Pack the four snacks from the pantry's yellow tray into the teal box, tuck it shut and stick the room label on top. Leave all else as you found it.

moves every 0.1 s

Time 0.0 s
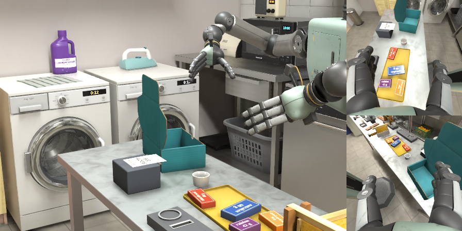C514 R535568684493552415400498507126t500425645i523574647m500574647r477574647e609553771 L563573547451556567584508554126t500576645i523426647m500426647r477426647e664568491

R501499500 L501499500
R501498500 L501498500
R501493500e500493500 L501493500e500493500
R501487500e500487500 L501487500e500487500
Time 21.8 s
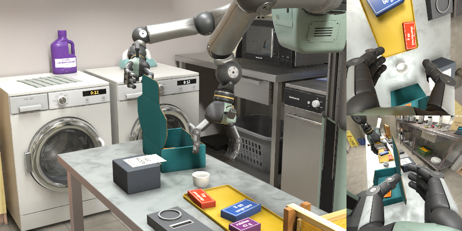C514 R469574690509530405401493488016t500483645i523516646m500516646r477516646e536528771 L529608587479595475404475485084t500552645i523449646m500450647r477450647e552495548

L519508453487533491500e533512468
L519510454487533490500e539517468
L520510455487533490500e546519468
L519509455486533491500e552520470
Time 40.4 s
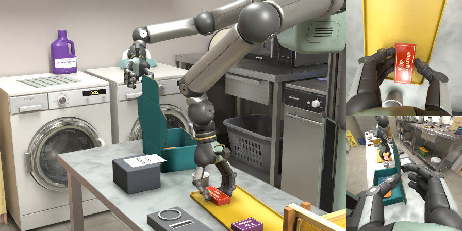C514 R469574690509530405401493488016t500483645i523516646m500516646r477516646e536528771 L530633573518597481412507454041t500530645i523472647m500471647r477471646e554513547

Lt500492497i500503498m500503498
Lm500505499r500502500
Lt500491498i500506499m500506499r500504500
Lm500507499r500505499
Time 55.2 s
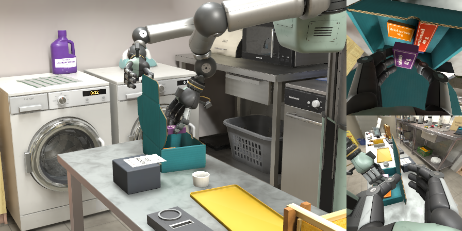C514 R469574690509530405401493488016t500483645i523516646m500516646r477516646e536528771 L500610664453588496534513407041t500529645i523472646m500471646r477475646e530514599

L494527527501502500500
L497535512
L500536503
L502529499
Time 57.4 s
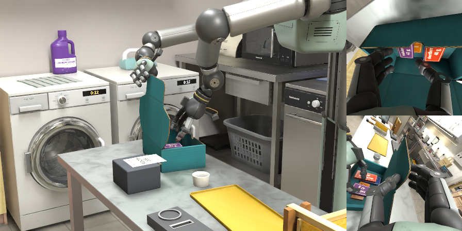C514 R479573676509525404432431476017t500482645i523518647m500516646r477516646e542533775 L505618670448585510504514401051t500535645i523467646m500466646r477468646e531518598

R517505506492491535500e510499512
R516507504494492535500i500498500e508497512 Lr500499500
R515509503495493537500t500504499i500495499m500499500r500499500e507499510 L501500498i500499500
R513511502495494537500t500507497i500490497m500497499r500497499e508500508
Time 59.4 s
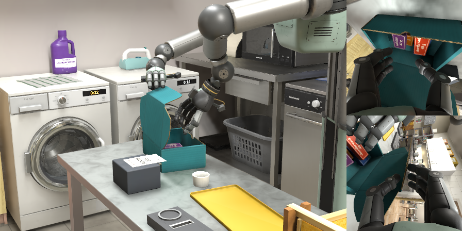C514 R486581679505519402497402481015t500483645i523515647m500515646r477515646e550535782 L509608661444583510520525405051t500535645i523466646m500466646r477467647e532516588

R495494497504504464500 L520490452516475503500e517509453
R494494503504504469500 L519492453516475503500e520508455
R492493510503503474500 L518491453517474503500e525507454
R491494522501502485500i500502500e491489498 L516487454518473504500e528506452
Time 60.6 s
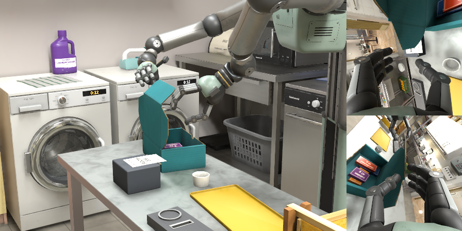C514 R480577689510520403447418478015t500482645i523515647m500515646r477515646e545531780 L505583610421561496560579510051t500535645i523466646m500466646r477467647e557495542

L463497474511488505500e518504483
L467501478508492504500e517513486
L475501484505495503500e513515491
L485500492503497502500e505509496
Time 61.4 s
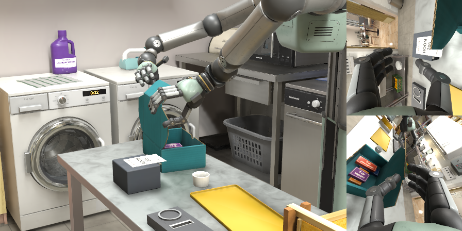C514 R480577689510520403447418478015t500482645i523515647m500515646r477515646e545530780 L491583601418557493554580526051t500535645i523466646m500466646r477467647e566499536

hold
hold
hold
L502500499
hold
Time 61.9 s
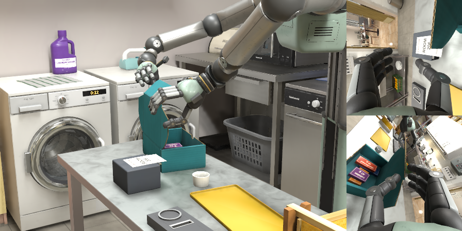C514 R480577689510520403447418478015t500482645i523515647m500515646r477515646e545530780 L491583601418557493554580526051t500535645i523466646m500466646r477467647e566499536

hold
R500499502503503503500t500499500i500502500m500502500r500502500 L501499501t500501500r500499500e501505500
R497499504507507505500t500495500i500505500m500505500r500505500 L500499502t500505500i500496500m500496500r500495500e501507501
R496499506510511506500t500492500i500508500m500508500r500508500 L500499503t500508500i500493500m500493500r500492500e501508499
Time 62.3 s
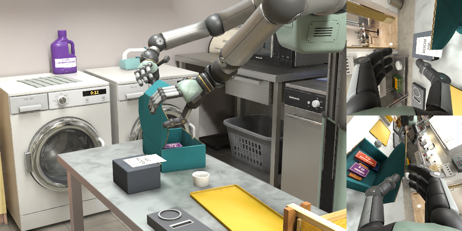C514 R478577690502528404450417475020t500480645i523518647m500518646r477518646e548530783 L491583602418557493554580526054t500537645i523465646m500465646r477465647e566501536

R495498507511513508500t500489500i500510500m500511500r500511500 L500499503t500511500i500490500m500490500r500489500e501508499
R494498507511513509500t500488500i500512500m500512500r500512500 L500500502t500512500i500489500m500489500r500489500
R494499507511513509500t500488500i500512500m500512500r500512500 L499500502
R494499507512513509500t500487500i500512500m500512500r500512500 L498500502m500495500
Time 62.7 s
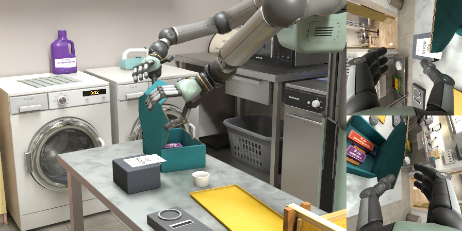C514 R475578693479543412455416470046t500468645i523531647m500531646r477531646e556529791 L490583603418557493554580526076t500548645i523454646m500454647r477453647e566503536

R494499506512513509500t500487500i500512500m500512500r500512500 L499500502
R494500506511513508500t500487500i500512500m500512500r500512500 L500499502
R494500506511514508500t500488500i500512500m500511500r500511500 L500499502
R494499506512514509500m500508500r500508500 L500500502
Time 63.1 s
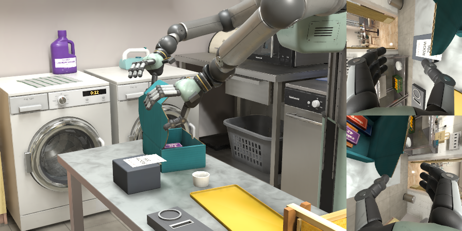C514 R471578696457553427459416464073t500454645i523545647m500545647r477545647e561527795 L489583604418557493554580526079t500549645i523453646m500452647r477453647e565504536

R494500506512514509500 L500500502
R493501506511514508500 L500500502
R491502504509515506500 L500499502
R484507500502519500500 L500499502
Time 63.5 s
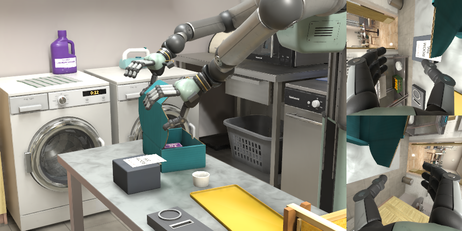C514 R466579699437557447459418461079t500451645i523548647m500548646r477548646e562528795 L489583605418557493554580526079t500549645i523453646m500452647r477453647e564504537

R478512496493522494500 L500499502
R479513494489519491500 L499500501
R486510494489514492500e489511486 L500500502
R500505493493508495500 L505500509
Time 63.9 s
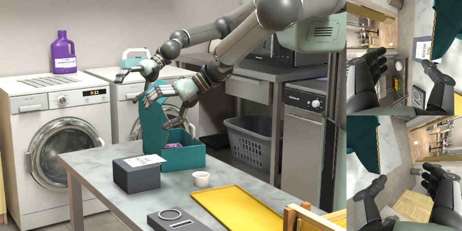C514 R458585696432558455442420486079t500451645i523548647m500548646r477548646e557534788 L488584606418557493554580526079t500549645i523453646m500452647r477453647e564505538

R514501493 L510499515
R521500495 L514499516
R523500497 L517500515
R525500494499499500500t500499500 L516500517
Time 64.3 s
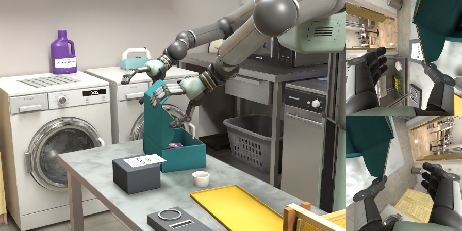C514 R466585696431558456442420486079t500451645i523548647m500548646r477548646e559535790 L494584612418557492554580525079t500549645i523453646m500452647r477453647e562508540

R524501491498498500500 L514500519501501501500
R522502490499497500500 L511501519501503500500
R520502488499495499500t500498500 L508502520501505500500
R517502486500491499500 L506503521501509499500e474471519
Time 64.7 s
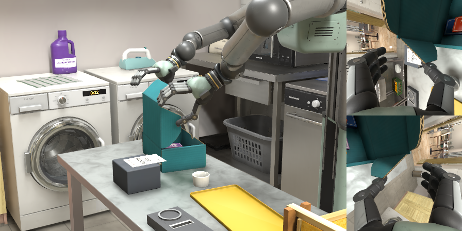C514 R475585691435558451442420483079t500451645i523548647m500548646r477548646e562535792 L499585620418558498556580522079t500549645i523453646m500452647r477453647e557509543

R515502485500486499500t500498500 L503502520501513499500e473456522
R513501486500483499500 L501501517500516499500e484463515
R511501487500481499500e492494498 L500501514500518499500t500501500e500483501
R510500486500480499500 L500500513501520499500e513499487
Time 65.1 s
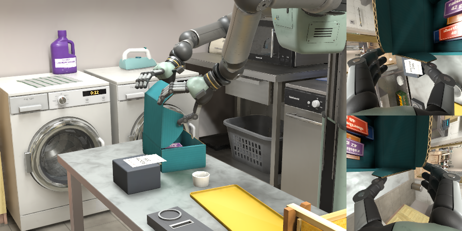C514 R480586686451559436447421468080t500450645i523548647m500548646r477548646e561533792 L499585629422559518561579507080t500550645i523453646m500452647r477453647e551495549

R509499486500479500500 L499500512501521500500e518508480
R508501486500479501500 L499501512500521501500e519513481
R507501488499479501500e491500494 L499501513500521502500e520514483
R511503494497483504500 L505504511501519504500e519520485
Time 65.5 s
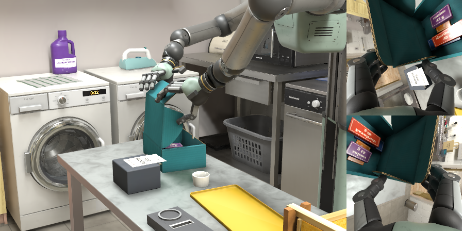C514 R484587680471558424461420454081t500450645i523548647m500548646r477548646e556532789 L498586634430558542559580487080t500550645i523453646m500452647r477453647e559499541

R515506501495487507500 L512506509501516507500e519525487
R518508505493490509500 L516508507500514508500e517525490
R518510506492491510500 L516510507500513508500e514522493
R518512506493491510500 L515513507498513505500e510517496
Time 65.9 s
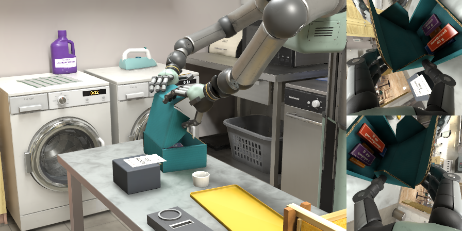C514 R491591682477546414480412458081t500450645i523548647m500548646r477548646e561533792 L505590638434551556546586476080t500550645i523451646m500452647r477453647e567509536

R516513506494492510500t500500501 L513514508495514501500i500501501e505509498
R514515505494492509500 L510516508493513499500t500499500e500506501
R513515505495492509500 L509517508492512498500e497504502
R513515504496492509500t500501500 L509517508492512498500i500504501e494505505
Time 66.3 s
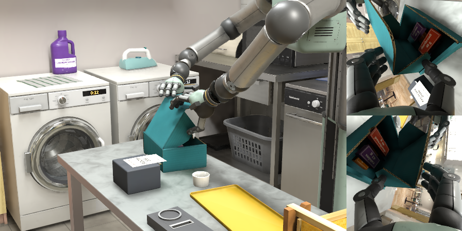C514 R497597684482537409498407463081t500449645i523548647m500548646r477548646e565535793 L509597641446557562540582458080t500550645i523447646m500452647r477453647e568512536

R512515503497492508500 L508517507492511498500i500506501e493506506
R507509501498495505500 L504511504494506498500i500508501e494504505
Rt500502500 L501505501497502499500t500499501i500509501
Rt500503500 Li500510501
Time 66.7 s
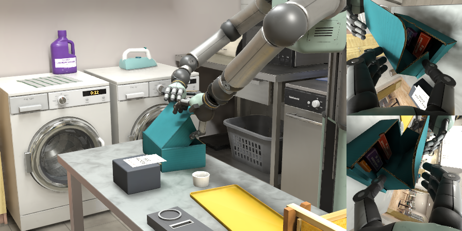C514 R500600685485533407506406465082t500449645i523548647m500548646r477548646e565537793 L511600643453562563536579450080t500551645i523447646m500452647r477453647e567514537

Li500511501
Lt500498500i500504501m500501500r500501500
Rt500504500 Lt500495500m500503500r500503500
R499495505501499500500 L499501499498500499500t500494500i500503500
R497488516502498499500t500504499 L498500499497501497500i500505500
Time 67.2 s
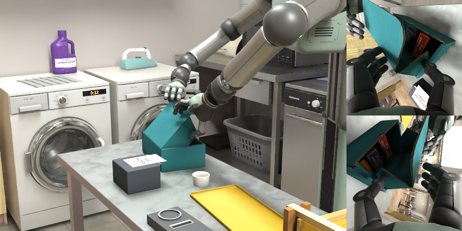C514 R499599687486535407506407464080t500450645i523548647m500548646r477548646e565536793 L511600642454563563537578449076t500548645i523445646m500455647r477455647e567514537

R498484520504497497500 L497499499495502496500t500496500i500505500
R506487512509494495500 L497499498494502496500t500498500i500506501
R512491503512492493500t500499500 L496499496494503496500t500499500i500505501
R514493499514491492500 L495499495493504495500m500499500r500499500
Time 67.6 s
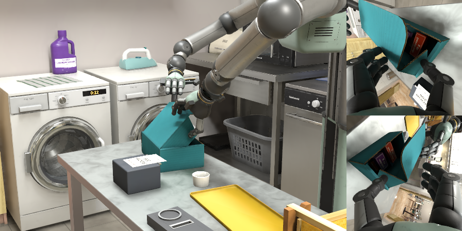C514 R502594691498548412502412452078t500453644i523548647m500548646r477548646e563529795 L510600642461570560538572442074t500547645i523444646m500455647r477455647e564510538

R515495497515490492500t500498501 L495499495493504494500t500503500i500508501m500497500r500497500
R515494497515490492500 L495499494492504494500i500510501
R515495497514490492500t500499500 L496499494492504494500i500511501
R515495497514490493500 L496498495492504494500i500511500
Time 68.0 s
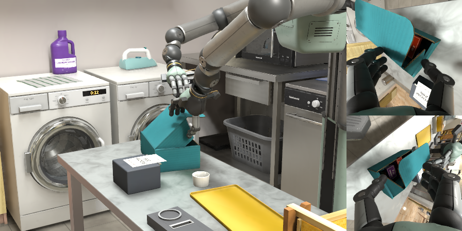C514 R509593690517564425501424435079t500451645i523548647m500548646r477548646e554525791 L508599640472579555540562432078t500549645i523448646m500453647r477453647e559504541

R516495497514491493500 L496499496493505495500i500511500
R516494497514491492500 L496501496494504496500
R516495496514490492500 L495503495495502497500i500509500
R515495496514490492500e470487473 L493505496497501498500
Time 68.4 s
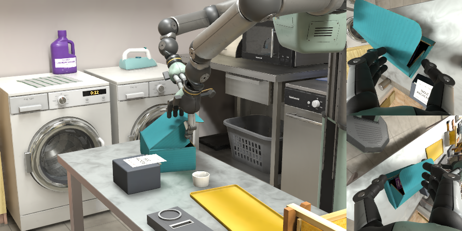C514 R516591690534575443503439421080t500451645i523548647m500548646r477548646e544521783 L506600638479584550539554426079t500549645i523454646m500452647r477453647e554500545

R515495496514491492500e470483472 L492507496498501499500
R516495496514491493500e471481470 L492509496i500504501e491500507
R517496491514490493500e470480464 L492510496499500500500i500503501e493501509
R518496481514491493500e468479455 L491509496499500500500e493504507
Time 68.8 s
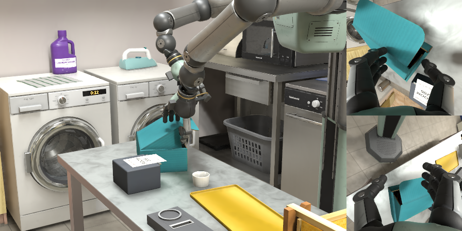C514 R522589687549580466509456411080t500451645i523548647m500548646r477548646e532513771 L502604637481585550539553425079t500550645i523455647m500452647r477453647e551500548

R519498468511493494500e470480451 L490510496i500502501
R517501456507495496500e476481450 L491509497i500501501
R513503457503498498500e483487458 L493508497
R509502466e490496470 L493508498i500501500
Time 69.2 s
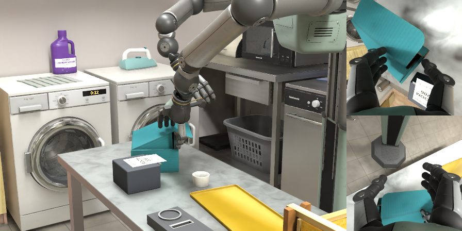C514 R529590670555580477513464407080t500451645i523548647m500548646r477548646e521506751 L498608635480585550539553425079t500550645i523454647m500452647r477453647e550503550

R504503478 L492509498i500501500
R496509489499500503500 L488512497
R492513496497500507500 L486514497i500501500
R494514499495500511500 L488513497
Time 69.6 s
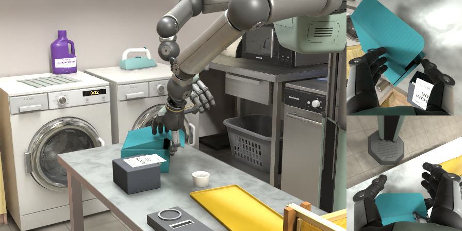C514 R527595665550583474515463408080t500451645i523548647m500548646r477548646e520507746 L493613633481585550539553425079t500550645i523453647m500452647r477453647e548506552

R497513500494500515500 L491509498
R499511500493500518500 L495505498i500501499
R498509499493501519500 L498502499
R497509499493501519500
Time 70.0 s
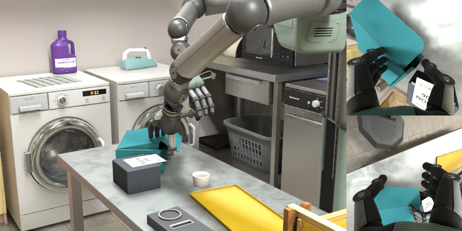C514 R525600664526590466525459412080t500451645i523548647m500548646r477548646e523510756 L491615632480585550539553425079t500549645i523452646m500452647r477453647e547508553

R496509499493500518500 L499500500
R496509499493500518500
R495508499493500518500
R495508498493500519500 Li500501501
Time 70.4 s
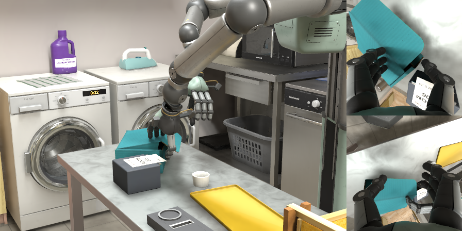C514 R522604663501590456537459417080t500451645i523548647m500548646r477548646e528514764 L490615632480585550539553425079t500549645i523452646m500452647r477453647e547508554

R494508498493500519500
R493507497493501518500
R496506498494505512500 Li500502501
R504503498495514497500
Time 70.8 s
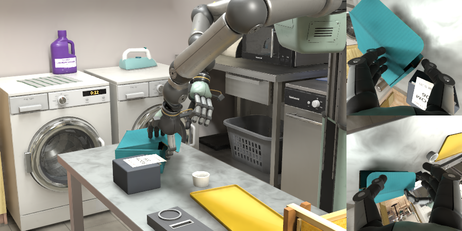C514 R519607662481584449540459418080t500451645i523548647m500548646r477548646e533520770 L490615632480585550539553425079t500549645i523452647m500452647r477453647e547508554

R510502499496520487500
R514505499497520485500 L502501501
R515510499497518489500 L505501502i500501500
R515517501497513494500 L507502503
